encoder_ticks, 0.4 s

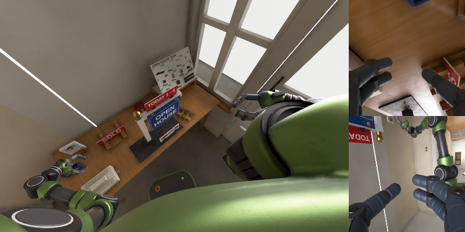R joints 80 15 140 113 -108 -119, 248 -324 1276, 18 97 -16, -98 19 1, 16, tips 0 -17 145, 12 16 146, -12 16 146. L joints 56 6 89 55 -82 124, 430 488 804, 20 -33 -92, 97 -6 24, 42, tips 0 30 145, 12 -29 147, -12 -29 147. Torso joints 628. Base. Camera 97 -23 1620, 50 -18 -85, -34 -94 0
2953,2218,3643,3338,816,697,16,0,-17,145,12,16,146,-12,16,146,2683,2111,3065,2674,1120,3455,42,0,30,145,12,-29,147,-12,-29,147,628,0,0,2048

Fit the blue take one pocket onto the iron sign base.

2953,2218,3643,3338,816,697,16,0,-18,145,12,16,146,-12,16,146,2721,2250,2900,2531,1223,3639,42,0,30,145,12,-29,147,-12,-29,147,628,0,0,2048
